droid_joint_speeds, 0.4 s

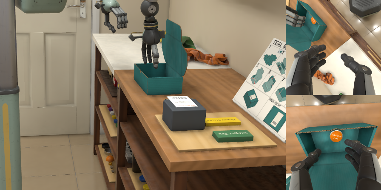R joints 93 20 -111 101 -68 -8 90, 512 -73 995, 12 0 -99, 18 98 2, 65, tips 0 -42 145, 23 38 147, 0 40 147, -23 40 146. L joints 87 76 -95 123 -54 4 72, 476 252 1087, 23 -45 -86, -39 77 -50, 40, tips 0 30 145, 23 -28 146, 0 -28 147, -23 -28 146. Torso joints 886. Base. Camera -364 -1796 1489, 41 85 -32, 91 -42 5

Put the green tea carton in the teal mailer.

[0.15, 0.82, -0.08, 0.34, 0.09, -0.01, -0.51, 0.27, 0.000, -0.036, 0.000, 0.000, 0.037, 0.000, 0.000, 0.036, 0.000, 0.000, 0.037, 0.000, 0.00, 0.00, 0.00, 0.00, 0.00, 0.00, 0.00, 0.68, 0.000, 0.000, 0.000, 0.000, 0.000, 0.000, 0.000, 0.000, 0.000, 0.000, 0.000, 0.000, 0.000, 0.000, 0.000, 0.000]
